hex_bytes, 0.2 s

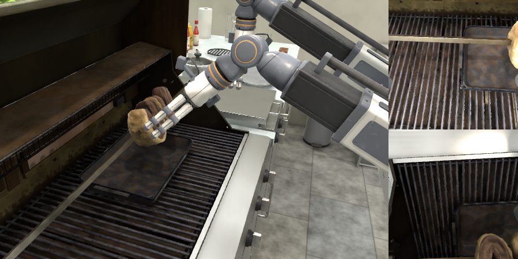R 158 358 1028, 0 100 0, -32 0 -95, 126, tips 0 -75 146, 12 74 147, -12 74 147. L -52 352 712, -70 70 16, 29 7 95, 126, tips 0 75 146, 12 -74 147, -12 -74 147. Camera 737, 2 47 88, 100 -4 0

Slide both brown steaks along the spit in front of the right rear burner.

done
